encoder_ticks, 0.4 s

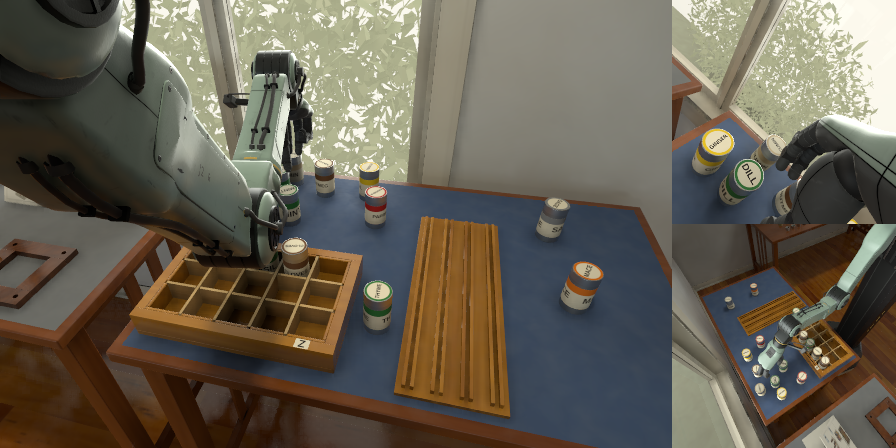R joints -21 31 80 -1 -75 1, 723 265 139, -1 -1 -100, 94 34 -1, 57, tips 19 18 149, 31 94 150, 8 95 150, -14 48 80. Torso joints 699. Base. Camera -22 -220 622, 71 35 -61, 43 -90 -3
1808,2401,2956,2035,1200,2062,57,19,18,149,31,94,150,8,95,150,-14,48,80,699,0,0,2048

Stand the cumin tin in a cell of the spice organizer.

1811,2530,2708,2093,1325,1972,57,19,18,149,31,94,150,8,94,150,-14,48,79,699,0,0,2048
